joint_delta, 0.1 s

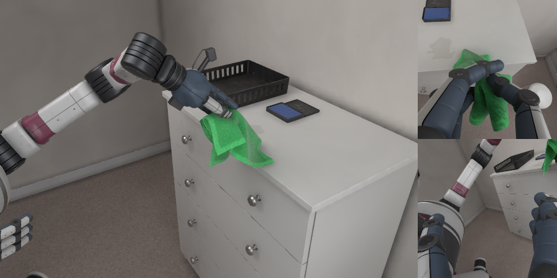R joints 170 74 70 141 4 -25 34, 454 -54 309, 0 100 -7, 96 -2 -27, 126, tips 0 -75 145, 23 74 147, 0 74 147, -23 74 147. L joints 159 37 93 81 63 103 -21, 799 325 357, 61 43 -66, 58 -82 0, 7, tips 0 6 143, 23 12 140, 0 -18 146, -23 -6 147. Torso joints 15. Camera 945 -408 726, -21 83 -51, 97 24 -2

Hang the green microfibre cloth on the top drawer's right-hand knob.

R499499500499501500499500 L489440491496480499558493t500481489i500500500m500511497r500514493
